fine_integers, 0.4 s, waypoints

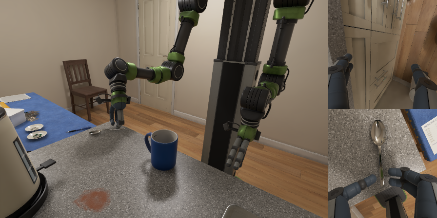R 622 -222 925, 13 -6 -99, -42 -91 0, 22, tips 0 -20 129, 12 19 131, -12 19 131. L 452 220 864, 53 0 -85, -85 0 -53, 126, tips 0 75 145, 12 -74 147, -12 -74 147. Camera 1006 314 1262, -74 -56 -37, -62 79 3
62171,-22205,92462,30342,-6641,2158,2239,0,-2025,12938,1151,1925,13056,-1152,1925,13056,45236,22045,86388,-19029,19015,-5495,12610,0,7518,14543,1151,-7408,14653,-1152,-7408,14653

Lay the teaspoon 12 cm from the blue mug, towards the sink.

62179,-22144,90455,30344,-6637,2158,2218,0,-2046,12947,1152,1916,13064,-1151,1916,13064,45230,22033,86387,-19031,19015,-5497,12610,0,7519,14542,1152,-7410,14652,-1151,-7410,14652
